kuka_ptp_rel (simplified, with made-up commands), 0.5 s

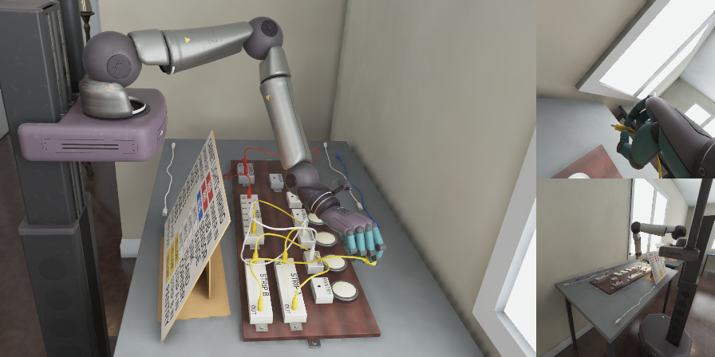R joints -24 85 -41 95 70 -32 8, 585 -245 927, 26 -51 -82, 48 -67 57, 1, tips 18 35 106, 19 56 108, 6 45 63, -10 43 56, -22 42 51. Torso joints 854. Base. Camera 265 -984 1510, 12 88 -46, 99 -10 6

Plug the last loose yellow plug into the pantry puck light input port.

PTP_REL {A1 4.79, A2 -4.79, A3 10.07, A4 -5.23, A5 27.01, A6 -11.68, A7 -43.68}
GRIP(0.0)
SET_thumb({thumb_x -0.7, thumb_y -4.0, thumb_z 2.3})
SET_index({index_x -0.2, index_y 3.7, index_z 1.4})
SET_middle({middle_x 0.0, middle_y -1.1, middle_z 1.0})
